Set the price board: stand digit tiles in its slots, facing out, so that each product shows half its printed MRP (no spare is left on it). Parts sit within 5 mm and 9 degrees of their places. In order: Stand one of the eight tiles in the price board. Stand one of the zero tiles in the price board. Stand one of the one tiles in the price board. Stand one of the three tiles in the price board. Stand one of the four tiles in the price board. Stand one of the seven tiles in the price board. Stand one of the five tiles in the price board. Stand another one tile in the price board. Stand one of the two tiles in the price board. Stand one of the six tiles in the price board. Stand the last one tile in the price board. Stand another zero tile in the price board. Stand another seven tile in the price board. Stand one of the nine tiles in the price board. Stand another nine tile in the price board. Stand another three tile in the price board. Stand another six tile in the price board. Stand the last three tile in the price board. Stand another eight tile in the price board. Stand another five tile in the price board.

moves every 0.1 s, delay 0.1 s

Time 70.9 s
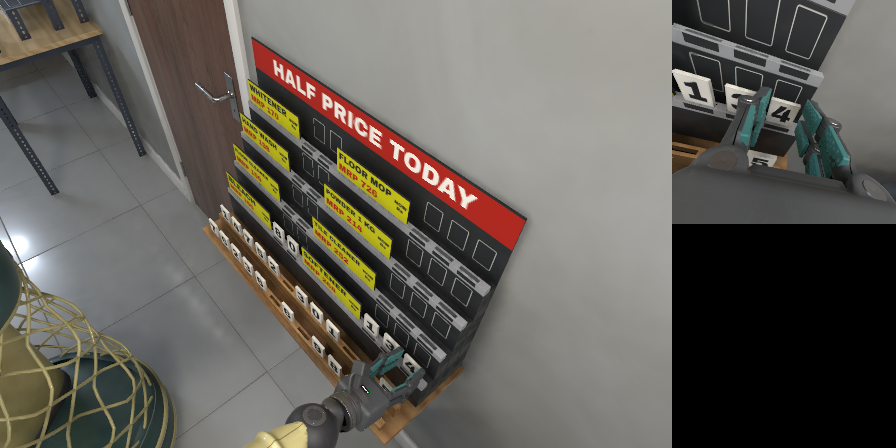C549 R533714341573534560564499423044e399654243

R464497516
R460500530e497489495
R458502539e500489499
R455502546
R454503548
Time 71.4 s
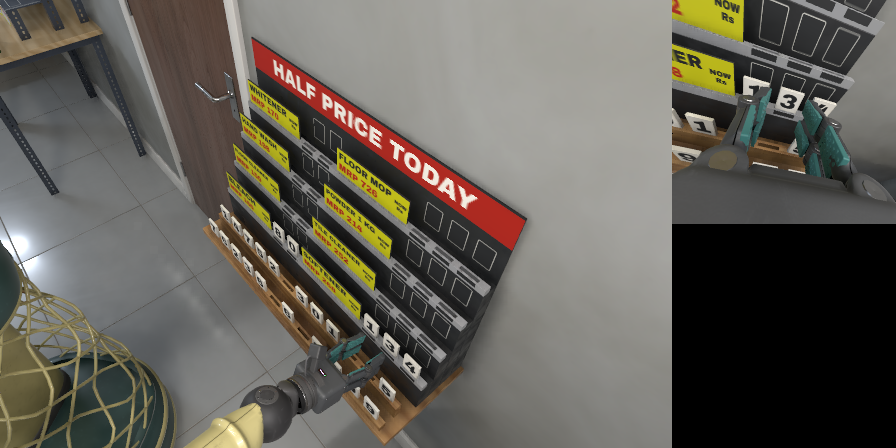C549 R513713351573534560564499423044e395649237

R454503548
R454503549
R453503549
R453503548e514502519
R453503548e516503523
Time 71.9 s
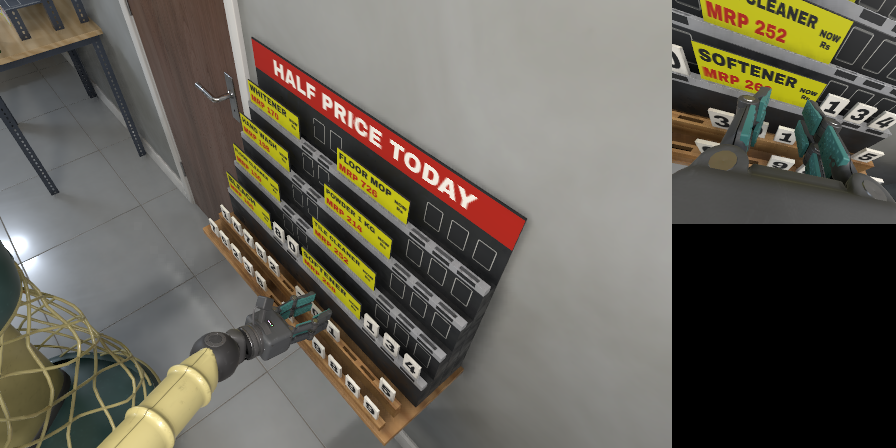C549 R488715377573533560564499423044e400649243

R454503548
R454504548
R453503549
R453502549
R453503549
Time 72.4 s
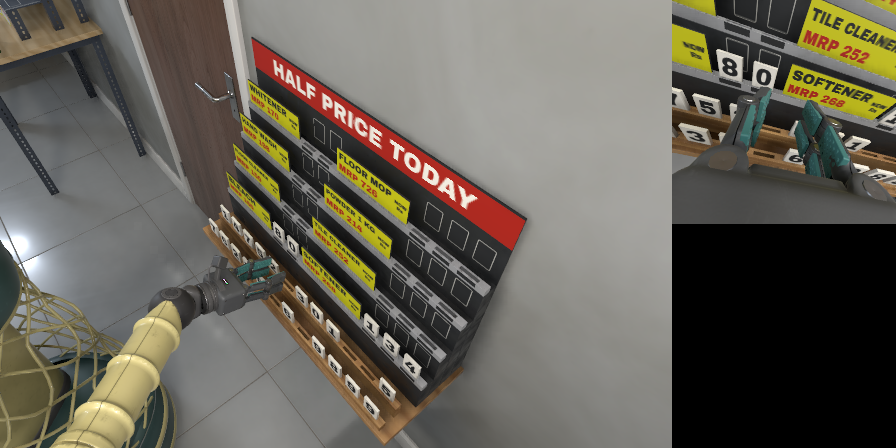C549 R463716403573533560564500423044e409653258

R453503548e519513545
R453503548e518514549
R453503548e515520551
R453503548e513521554
R455503546e511519555
